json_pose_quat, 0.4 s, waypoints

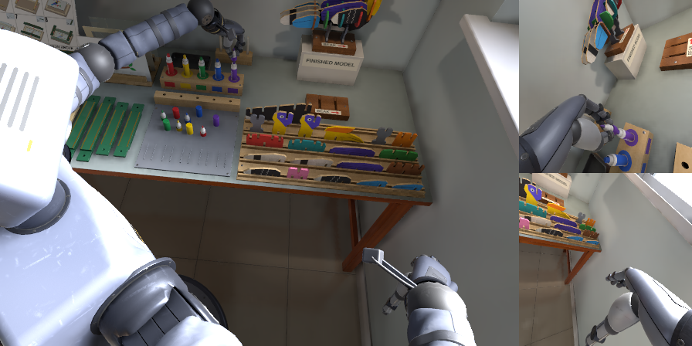R 436 -427 994, 0 0 -100, 100 0 0, 96, tips 15 -12 123, 21 106 124, 4 106 125, -13 107 122, -28 104 102. L 739 368 931, 6 5 -100, -100 0 -6, 6, tips 15 -37 125, 24 -58 125, 7 -58 126, -10 -42 57, -21 -41 52. Base. Camera 79 -320 1649, 44 34 -83, 69 -72 6
{"right": {"position": [0.436, -0.427, 0.994], "rotation": [0.001, -0.707, -0.708, 0.000], "gripper": 0.096, "thumb": [0.015, -0.012, 0.123], "index": [0.021, 0.106, 0.124], "middle": [0.004, 0.106, 0.125], "ring": [-0.013, 0.107, 0.122], "little": [-0.028, 0.104, 0.102]}, "left": {"position": [0.739, 0.368, 0.931], "rotation": [0.040, -0.705, 0.708, -0.005], "gripper": 0.006, "thumb": [0.015, -0.037, 0.125], "index": [0.024, -0.058, 0.125], "middle": [0.007, -0.058, 0.126], "ring": [-0.010, -0.042, 0.057], "little": [-0.021, -0.041, 0.052]}, "base": [0.000, 0.000, 0.000]}

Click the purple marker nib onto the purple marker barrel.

{"right": {"position": [0.437, -0.427, 0.994]}, "left": {"position": [0.739, 0.368, 0.912], "rotation": [0.041, -0.705, 0.708, -0.004], "gripper": 0.000, "thumb": [0.016, -0.056, 0.118], "index": [0.022, -0.049, 0.122], "middle": [0.006, -0.048, 0.122], "ring": [-0.011, -0.043, 0.056], "little": [-0.021, -0.041, 0.051]}, "base": [0.000, 0.000, -0.001]}
